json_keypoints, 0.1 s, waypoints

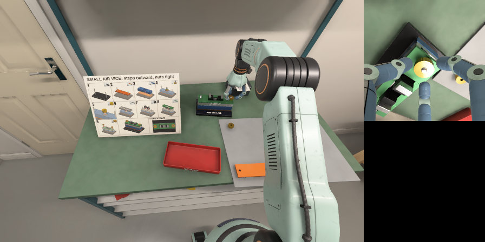R 648 -114 111, -2 0 -100, -100 -5 2, 38, tips 0 -27 146, 24 14 147, -23 14 147. Base. Head -5 52. Camera 44 203 700, 61 -5 -79, -9 -100 0
{"arm": {"points": [650.1, -114.6, 230.7, 677.5, -112.8, 110.3, 619.1, -115.8, 111.2], "thumb": [0.0, -26.8, 146.1], "index": [24.0, 13.8, 147.1], "middle": [-23.4, 14.0, 146.8]}, "base": [0.0, 0.0, 0.000], "head": [-0.089, 0.908]}

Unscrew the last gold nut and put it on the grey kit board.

{"arm": {"points": [649.8, -114.6, 219.7, 672.7, -113.0, 99.4, 623.9, -115.6, 100.0], "thumb": [0.0, -22.8, 147.1], "index": [19.0, 10.8, 147.1], "middle": [-19.4, 11.0, 146.8]}, "base": [0.0, -0.1, 0.000], "head": [-0.085, 0.901]}
